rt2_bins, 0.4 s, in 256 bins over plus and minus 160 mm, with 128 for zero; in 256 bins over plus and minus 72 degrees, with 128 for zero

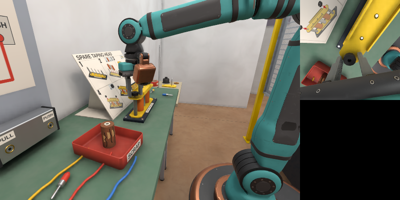R 559 -10 118, 0 0 -100, -74 -67 0, 38. Camera 377 552 303, 19 -92 -35, -98 -21 0

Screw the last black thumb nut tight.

0 129 128 128 128 128 128 255
